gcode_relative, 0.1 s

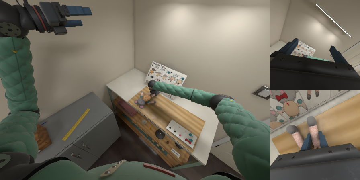R 843 -174 833, 23 -29 -93, -78 -62 0, 26. L 579 248 1558, 76 -64 -7, -58 -73 37, 110. Base. Camera 145 8 1617, 69 5 -72, 7 -100 0

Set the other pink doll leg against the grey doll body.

T1 G91 G1 X0.4 Y0.6 Z-2.1 A0.0 B0.0 C0.0 S0.0
T2 G91 G1 X0.4 Y0.3 Z-0.2
